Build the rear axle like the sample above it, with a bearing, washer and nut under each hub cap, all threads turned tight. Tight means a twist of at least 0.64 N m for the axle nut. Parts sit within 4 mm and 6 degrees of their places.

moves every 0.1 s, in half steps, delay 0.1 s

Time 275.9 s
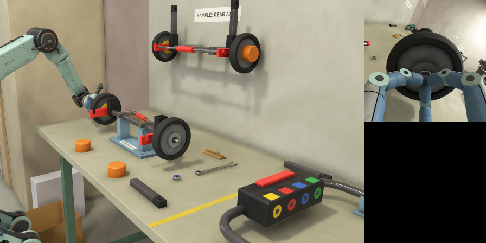C515 R412578607559500419419500441007t500488634i510506634m491505633e349508614

R500500497t500506495i493496494m506496494
Rt500511493i488494489m512494489
Ri487493490
Rm512493489
Rt500512493i486491488m514492488
Rt500513492i484491487m515491486
Ri483490486m516491485
R500500497505500494500t500513491
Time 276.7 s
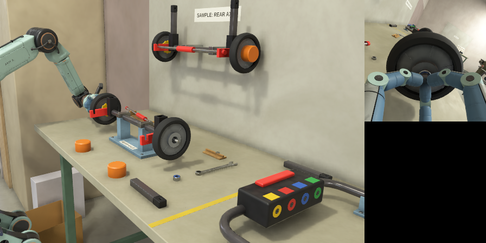C515 R412578607559500419419500441007t500487633i510506633m491505633e349508614

R500500497531500461500
R501500499556500424500
R501502499567502407500
R501502499568502405500
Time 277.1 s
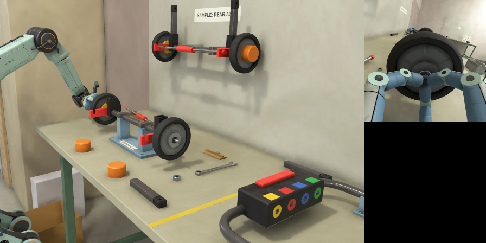C515 R412578607559500420425536445007t500488633i510506633m491505633e349508614

R501502499571500405500
R501502499573500404500
R501502499571500402500
R501502499570500404500
